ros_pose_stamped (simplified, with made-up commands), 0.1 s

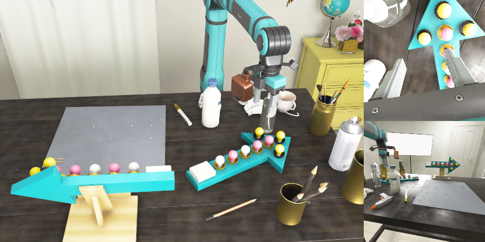R 542 298 169, 0 0 -100, 64 77 0, 60. Camera 1551 369 834, -75 -27 -60, -33 94 0
pose: {position: {x: 0.5416, y: 0.2981, z: 0.1686}, orientation: {x: -0.337, y: -0.941, z: 0.000, w: 0.001}}
gripper: {position: 0.0599}

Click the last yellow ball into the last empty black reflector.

finished: true
